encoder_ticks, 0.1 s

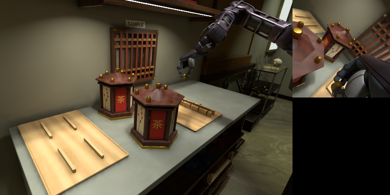R joints 118 33 -122 118 65 -71 105, 502 -99 263, 0 0 -100, 97 -26 0, 11, tips 12 27 104, 21 50 106, 5 51 105, -8 36 47, -18 35 42. Torso joints 774. Base. Camera 451 677 446, 26 -89 -37, -95 -30 6
3396,2422,657,3396,2790,1236,3246,11,12,27,104,21,50,106,5,51,105,-8,36,47,-18,35,42,774,0,0,2048

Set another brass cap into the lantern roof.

3396,2347,657,3361,2813,1241,3281,0,12,38,100,19,42,104,5,46,103,-8,36,46,-18,35,42,773,0,0,2048
